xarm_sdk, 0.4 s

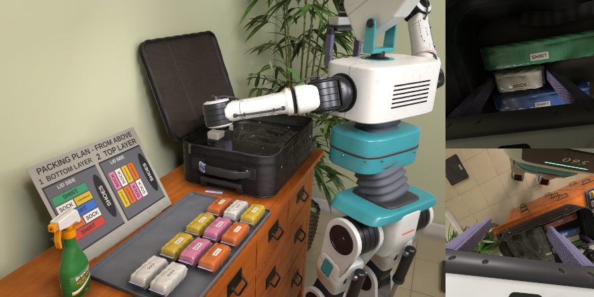R 294 -85 452, 0 0 -100, 0 100 0, 128. L 485 328 50, 0 0 -100, 52 -85 0, 121. Base. Camera -805 1087 687, 81 -48 -35, -51 -86 0
right.set_servo_cartesian([293.6, -85.4, 452.3, 179.9, 0.0, 179.9])
right.set_gripper_position(850)
left.set_servo_cartesian([484.9, 328.3, 49.9, 180.0, 0.0, 31.7])
left.set_gripper_position(805)
base.move(0.0, 0.0, 0.0)

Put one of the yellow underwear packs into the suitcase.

right.set_servo_cartesian([293.5, -85.5, 452.1, 179.9, 0.0, 179.9])
left.set_servo_cartesian([484.6, 328.0, 79.5, 179.9, 0.0, 31.7])
left.set_gripper_position(838)
